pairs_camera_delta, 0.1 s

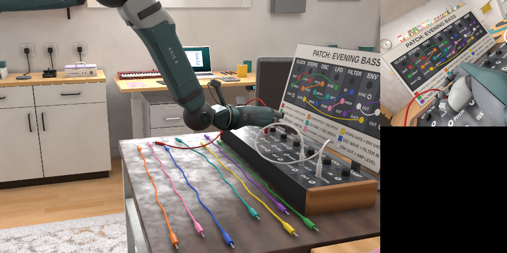R 217 -33 1053, 46 -2 89, 88 12 -46, 5, tips 17 32 107, 18 62 108, 6 43 74. Camera 1188, -1 -96 -28

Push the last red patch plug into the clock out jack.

position x=-12 y=-18 z=-27 rotation rx=-6.0 ry=+0.0 rz=+0.0 grip=-2 thumb thumb_x=+1 thumb_y=+3 thumb_z=-1 index index_x=+1 index_y=-3 index_z=-1 middle middle_x=+0 middle_y=+0 middle_z=-1
